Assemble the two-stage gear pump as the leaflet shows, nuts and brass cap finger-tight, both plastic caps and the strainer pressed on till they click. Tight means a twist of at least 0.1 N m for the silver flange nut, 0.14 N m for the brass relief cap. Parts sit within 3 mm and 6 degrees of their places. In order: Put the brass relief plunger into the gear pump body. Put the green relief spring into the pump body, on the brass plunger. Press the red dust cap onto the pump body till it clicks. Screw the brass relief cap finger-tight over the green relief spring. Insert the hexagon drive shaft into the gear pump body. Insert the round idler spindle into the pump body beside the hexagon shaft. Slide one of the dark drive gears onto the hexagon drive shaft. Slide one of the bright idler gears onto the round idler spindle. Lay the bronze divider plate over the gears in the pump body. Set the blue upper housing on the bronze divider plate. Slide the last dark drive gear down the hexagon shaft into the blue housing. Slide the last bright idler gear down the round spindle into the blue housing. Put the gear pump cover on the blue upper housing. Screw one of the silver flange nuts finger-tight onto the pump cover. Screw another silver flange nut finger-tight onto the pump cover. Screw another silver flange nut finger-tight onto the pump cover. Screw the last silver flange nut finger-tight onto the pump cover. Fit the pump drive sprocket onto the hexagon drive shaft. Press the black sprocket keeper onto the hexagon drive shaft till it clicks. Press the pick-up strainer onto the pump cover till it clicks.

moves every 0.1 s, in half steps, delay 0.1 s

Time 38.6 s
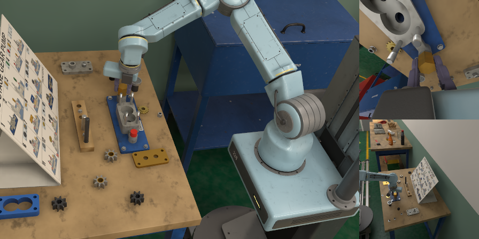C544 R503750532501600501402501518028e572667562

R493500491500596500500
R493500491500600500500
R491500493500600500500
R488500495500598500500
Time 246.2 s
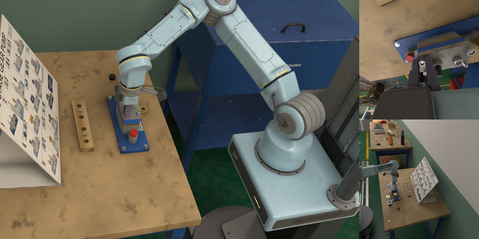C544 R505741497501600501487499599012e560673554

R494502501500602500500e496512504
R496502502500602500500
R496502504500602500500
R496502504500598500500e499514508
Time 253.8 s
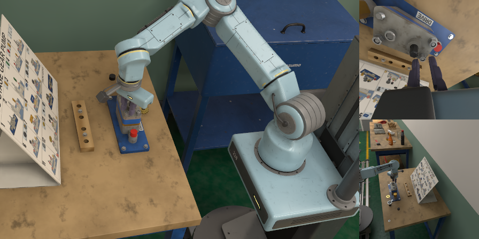C544 R504739499500600499585500448019e561675556

R499500494500408500500
R499498492500406500500
R501500494500416500500e495498493
R501500494500436500500
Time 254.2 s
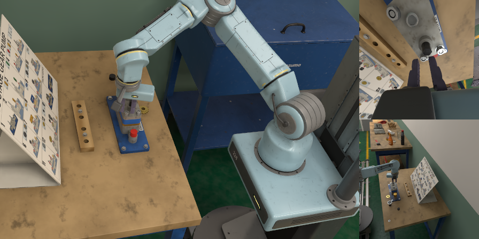C544 R503739498501600499600499507019e560674555

R502504496500460500500
R504516500500480500500
R506520503500494500481
R504512502
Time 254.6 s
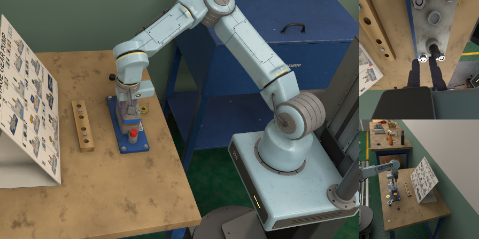C544 R503740498501600499591499541019e560674555

R502504500
hold
hold
hold
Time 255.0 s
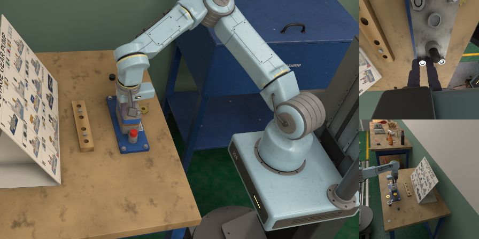C544 R504741498501600499591500541013e560675555

R500504500500510500500
R500504502500532500500
R500504502500552500500
R500504504500562498500
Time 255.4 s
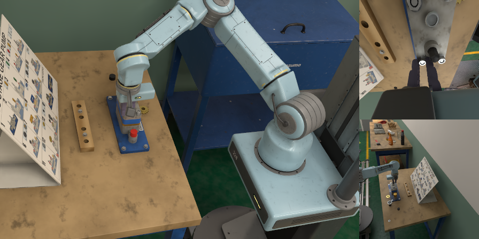C544 R504742498501600499594500533013e560675555

R502504504500558498500e499512506
R502504504500544500500
R502502502500528500500
R502502502500514500500
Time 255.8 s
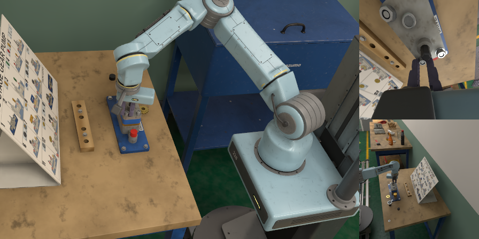C544 R504742498500600499600500495014e560676556

hold
hold
R502502500500502500510
R502502500500502500506
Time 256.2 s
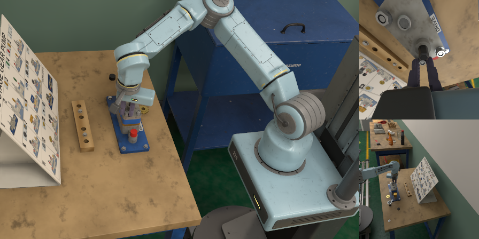C544 R504742498500600499599500490013e560676556

hold
R502502500500500498500
hold
hold
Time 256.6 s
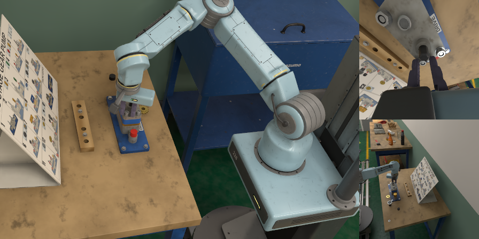C544 R503742498500600499599500489020e560676556

hold
R500482500
R500464500500500500503
R500448502
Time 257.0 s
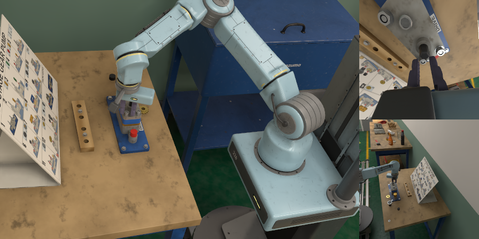C544 R503740498501600499599499489020e560676556

R499446510
R499464532500496500500
R499486556500492500500
R498498588500490500500e539504538
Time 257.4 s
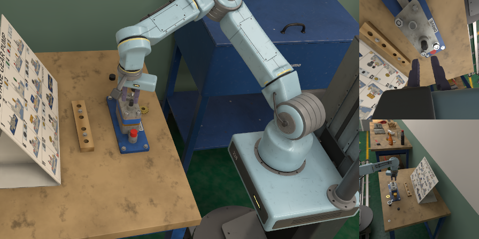C544 R503731503500600499600500492023e564669556

R498500610500486500500e546506544
R498500624500484500500e550504543
R498500628502484500500e549500537
R498502628502484500500e543502532
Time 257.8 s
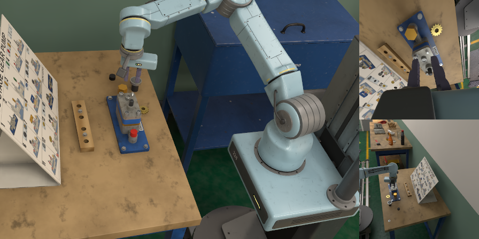C544 R503730527501600499600499502023e573670564

R498500630502484500500e538504528
R498502630502484500500
R498504628502484500500
R498516628500484500500
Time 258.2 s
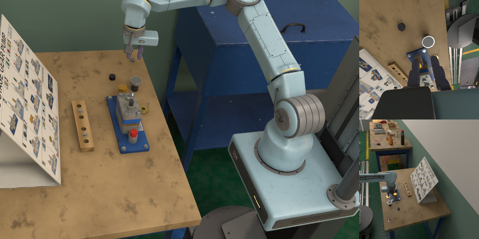C544 R503731555501600500599499515023e582671571

R498536626500484500500
R498564612502486500500
R497586592502488500500
R498592568502490500500
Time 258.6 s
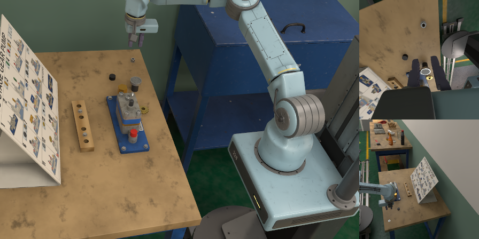C544 R503741581501600500597499526023e583677575

R498584546e494562518
R500562526502496500500
R499542514
R499520506
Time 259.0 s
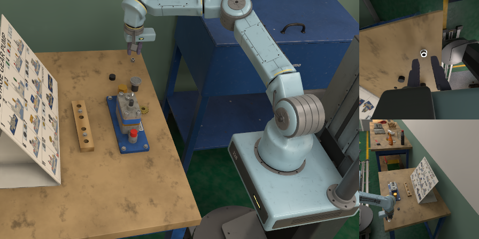C544 R503756590501600500595499530023e582690578

R500510500
R500504500
hold
hold
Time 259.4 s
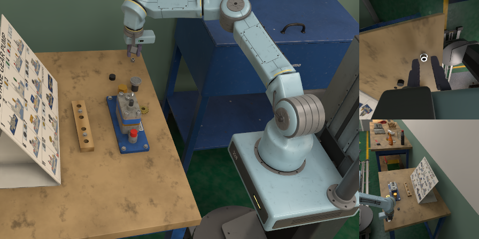C544 R503758591501600501595499530023e582691579

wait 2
R500508498500498500500
R502516498e500502500
R504522500
R504518502e500500500
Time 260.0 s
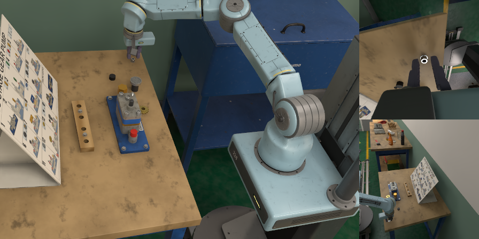C544 R503761590501600501595499531023e582692579

R502512502e500496498
hold
hold
R500498500500500500477
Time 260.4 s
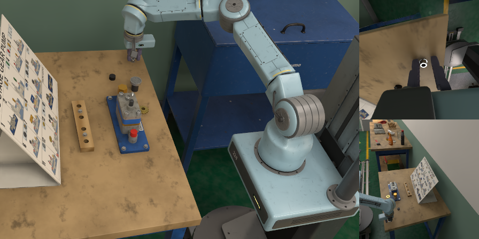C544 R503763591501600501595499531023e581692579

hold
hold
hold
hold
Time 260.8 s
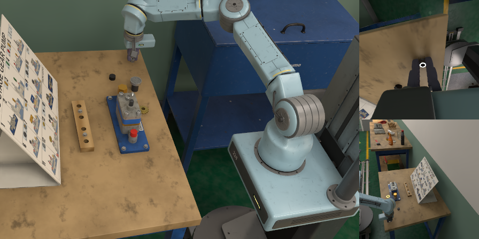C544 R503763591501600501595499531012e581692579

hold
hold
hold
R500484500
R500462498
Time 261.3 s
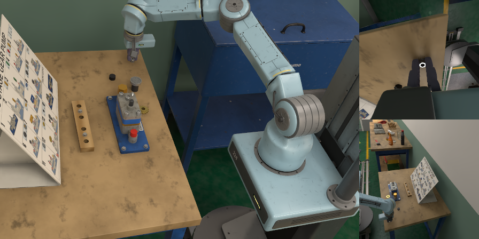C544 R503763591501600501595499531012e581692579

R501432484500498500500
R501412464500496500500
R504408432500492500500
R505418404498490500500
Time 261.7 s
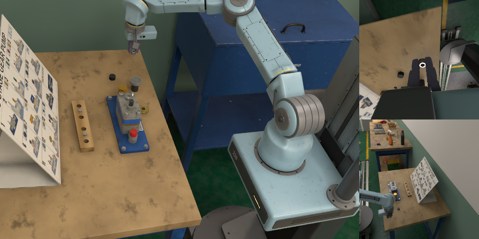C544 R503749587501600501595499532012e583683577

R505446384498488500500
R504474374500488500500e497470484
R504492368500488500500
R506498370498488500500
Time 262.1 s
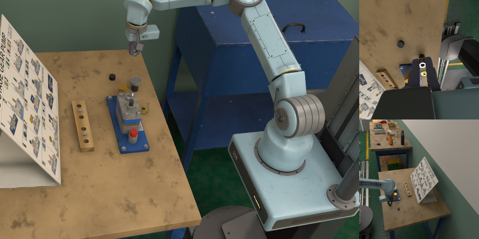C544 R504737564500600501592499540012e584672572

R506500374498488500500
R505500378498488500500
R506500396500488500500e468498477
R503500420500492500500
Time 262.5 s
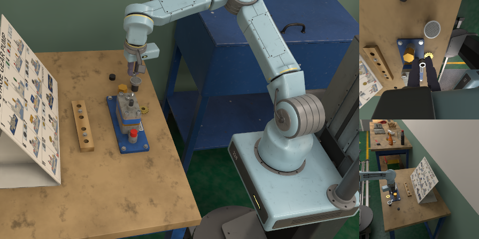C544 R505737536500600500588500548012e579668567

R501502444498494500500
R501500464
R502500480500498500500
R501500490
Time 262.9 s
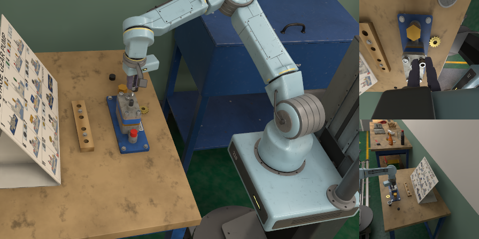C544 R506737523500600500585500552012e574668564

R498504496
R500506498
hold
R500502500
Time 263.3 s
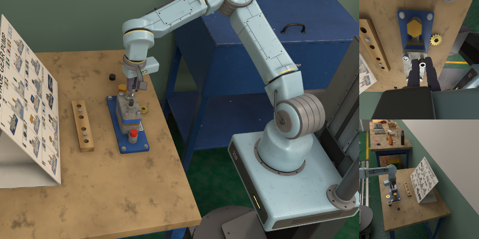C544 R506738521500600500585500552012e573668564

hold
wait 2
R500502502500500498500
R498504502
R498508500
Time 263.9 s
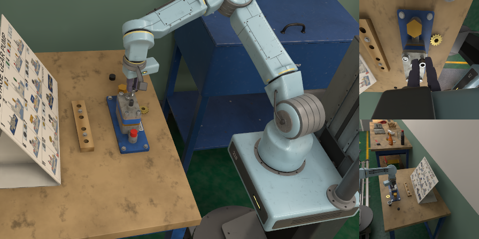C544 R506738521501600500585499552012e573669564

R500510500
R502512500
R502512500
R500510502
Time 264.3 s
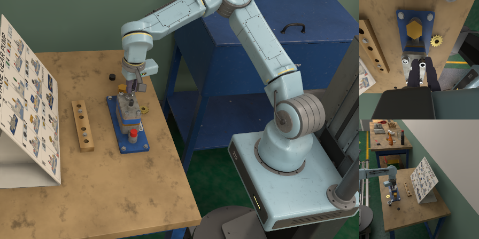C544 R506740521501600500585499552012e572670564

hold
hold
Re498494496
Re499476486
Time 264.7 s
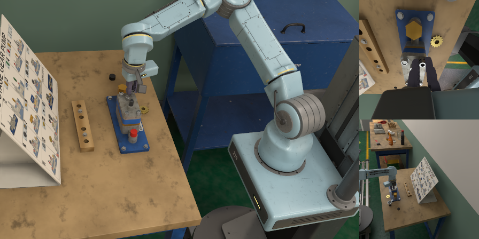C544 R506741521501600500585499552012e572670564

Re500464478
Re500462474
R500504500e499462470
R500504502500518500500e500470476
